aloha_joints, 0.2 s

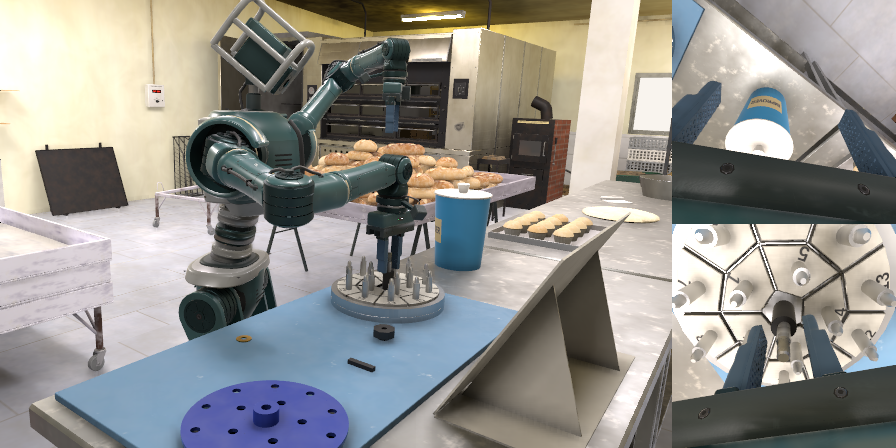R joints 78 49 -77 114 -95 96 94, 412 -191 97, 0 0 -100, -50 -86 0, 35. L joints 155 45 -121 104 135 -100 51, 356 217 375, 0 0 -100, 0 100 0, 110. Torso joints 478. Base. Camera 540 -1359 436, -20 96 -21, 98 21 3
[2.699, 0.783, -2.105, 1.813, 2.363, -1.738, 0.885, 1.00, 1.363, 0.860, -1.348, 1.995, -1.663, 1.681, 1.641, 0.31, 0.478, 0.000, 0.000, 0.000]

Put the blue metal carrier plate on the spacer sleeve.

[2.699, 0.782, -2.105, 1.813, 2.363, -1.737, 0.885, 1.00, 1.438, 0.860, -1.293, 1.989, -1.572, 1.765, 1.643, 0.31, 0.478, 0.000, 0.000, 0.000]
